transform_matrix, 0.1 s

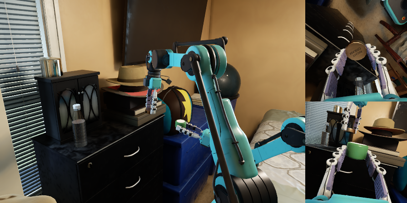R 453 559 73, -17 95 26, 98 17 0, 50. L 388 706 160, -9 6 -99, -54 -84 -1, 52. Camera -428 120 498, 78 55 -29, 57 -82 0
right matrix: 0.043 0.985 -0.170 0.453 -0.257 0.175 0.950 0.559 0.965 0.003 0.261 0.073; gripper: 0.050
left matrix: 0.837 -0.540 -0.086 0.388 -0.536 -0.842 0.063 0.706 -0.107 -0.007 -0.994 0.160; gripper: 0.052

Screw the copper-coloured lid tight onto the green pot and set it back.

right matrix: 0.043 0.985 -0.169 0.453 -0.256 0.174 0.951 0.559 0.966 0.003 0.260 0.073; gripper: 0.037
left matrix: 0.991 -0.081 -0.105 0.417 -0.081 -0.997 0.006 0.643 -0.105 0.002 -0.994 0.159; gripper: 0.041
